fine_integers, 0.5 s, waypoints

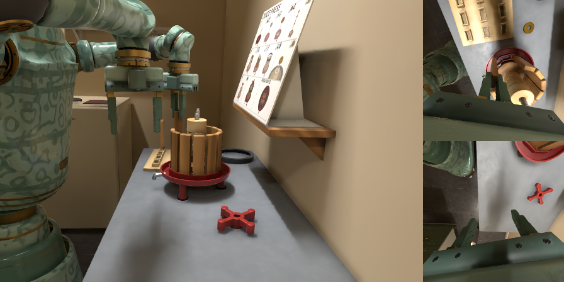R 394 -227 230, 4 -12 -99, 95 30 0, 76. L 478 65 213, 0 0 -100, 90 -44 0, 11. Base. Camera 485 -851 362, 10 96 -24, 99 -10 4
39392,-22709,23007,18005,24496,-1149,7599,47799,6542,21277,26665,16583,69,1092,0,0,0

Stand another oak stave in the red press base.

39396,-22682,23008,18007,24499,-1139,7599,47237,3283,19724,26812,16192,-83,0,6,11,0
